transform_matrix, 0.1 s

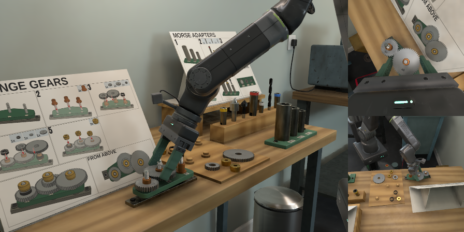R 615 156 46, 40 29 -87, 59 -81 0, 75. Camera 374 917 365, 25 -94 -23, -97 -26 0
matrix: 0.699 0.593 0.400 0.615 0.516 -0.805 0.292 0.156 0.495 0.003 -0.869 0.046; gripper: 0.075

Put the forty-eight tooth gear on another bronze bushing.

matrix: 0.698 0.593 0.400 0.615 0.516 -0.805 0.292 0.156 0.496 0.003 -0.869 0.042; gripper: 0.061
